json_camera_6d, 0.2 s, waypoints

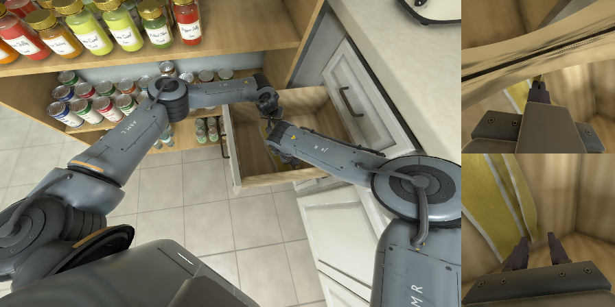R 298 28 695, 52 25 82, 83 -37 -41, 40. L 221 -167 761, 42 12 90, 88 21 -43, 2. Base. Head 31 69. Camera 1184, 0 -36 -93
{"right": {"position": [0.298, 0.028, 0.695], "rotation": [-0.205, -0.894, 0.398, 0.830, -0.374, -0.414], "gripper": 0.040}, "left": {"position": [0.221, -0.167, 0.761], "rotation": [0.244, -0.970, 0.018, 0.876, 0.213, -0.433], "gripper": 0.002}, "base": [0.000, 0.000, 0.000], "head": [0.548, 1.201]}

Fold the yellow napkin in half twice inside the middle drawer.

{"right": {"position": [0.292, 0.028, 0.698], "rotation": [-0.253, -0.883, 0.394, 0.767, -0.431, -0.475], "gripper": 0.040}, "left": {"position": [0.220, -0.167, 0.760], "rotation": [0.289, -0.957, -0.010, 0.855, 0.263, -0.448], "gripper": 0.000}, "base": [0.000, 0.000, 0.000], "head": [0.547, 1.201]}
